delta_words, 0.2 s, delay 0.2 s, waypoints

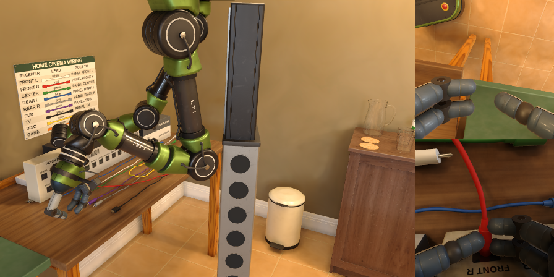R -564 690 1357, -12 99 -4, -38 -8 -92, 3, tips 0 -9 126, 12 11 130, -12 11 130. L -336 483 766, -11 99 7, -36 2 -93, 18, tips 0 18 129, 12 -17 131, -12 -17 131. Base. Camera 726, 1 33 94, 100 -3 0

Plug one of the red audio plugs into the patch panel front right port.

R right 0 tipleft 1 open 7t500496500i500503500m500504500 L right 0 tipaway 0 open 1t500500500i500500500m500500500 B501500500
